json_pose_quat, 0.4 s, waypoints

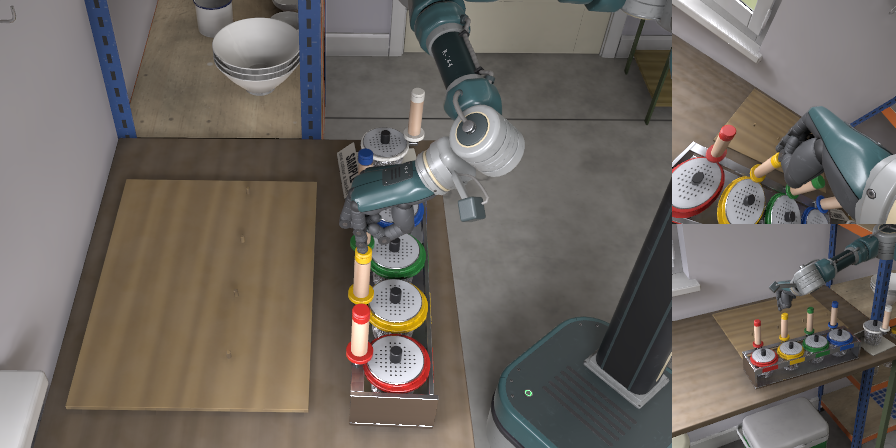R 638 -157 231, 19 -9 -98, 72 -67 20, 0, tips 21 44 80, 17 48 125, 6 44 75, -10 40 66, -23 38 60. Base. Camera 1140 372 1047, -44 -52 -73, -77 64 1
{"arm": {"position": [0.638, -0.157, 0.231], "rotation": [0.082, 0.910, 0.400, 0.069], "gripper": 0.000, "thumb": [0.021, 0.044, 0.080], "index": [0.017, 0.048, 0.125], "middle": [0.006, 0.044, 0.075], "ring": [-0.010, 0.040, 0.066], "little": [-0.023, 0.038, 0.060]}, "base": [0.000, 0.000, 0.000]}

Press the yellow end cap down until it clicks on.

{"arm": {"position": [0.626, -0.169, 0.207], "rotation": [0.081, 0.911, 0.400, 0.065], "index": [0.017, 0.047, 0.124], "little": [-0.022, 0.038, 0.061]}}
